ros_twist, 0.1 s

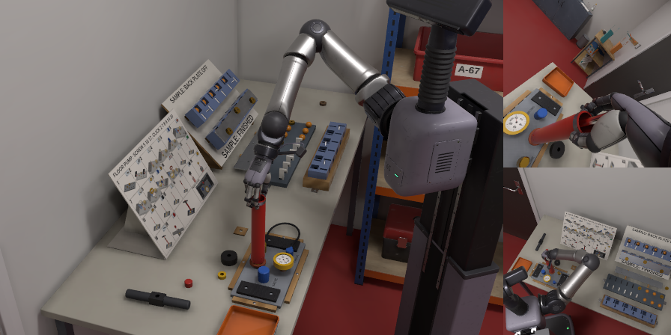R 429 -131 232, 0 -1 -100, 74 67 -1, 30, tips 13 18 104, 20 61 105, 4 61 105, -8 34 48. Base. Camera 814 1074 1126, -25 -81 -53, -96 29 0

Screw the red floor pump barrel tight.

twist: {linear: {x: 0.009, y: -0.001, z: 0.000}, angular: {x: -0.02, y: -0.05, z: -0.83}}
gripper: {position: 0.015}
thumb: {thumb_x: 0.000, thumb_y: 0.000, thumb_z: 0.000}
index: {index_x: 0.000, index_y: 0.000, index_z: 0.000}
middle: {middle_x: 0.000, middle_y: 0.000, middle_z: 0.000}
ring: {ring_x: 0.000, ring_y: 0.000, ring_z: 0.000}
cmd_vel: {linear: {x: 0.000, y: 0.000}, angular: {z: 0.00}}
